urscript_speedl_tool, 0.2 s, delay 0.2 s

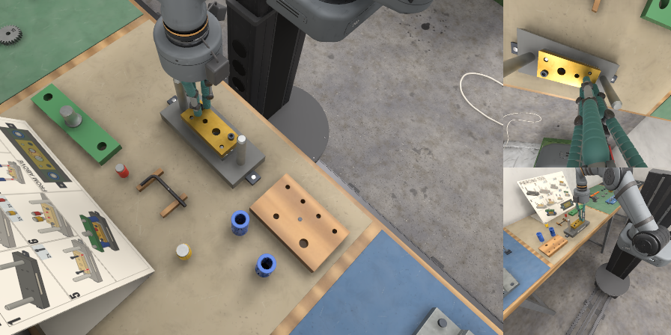R -73 615 391, 1 100 0, -96 1 -29, 12. Base. Camera 1564, 4 92 39, 100 -5 0

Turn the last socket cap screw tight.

speedl(in_tool([0.000, 0.000, 0.000, 0.00, 0.01, 1.77]), a=5)
rq_move(255)
set_base([0.000, 0.000, 0.00])
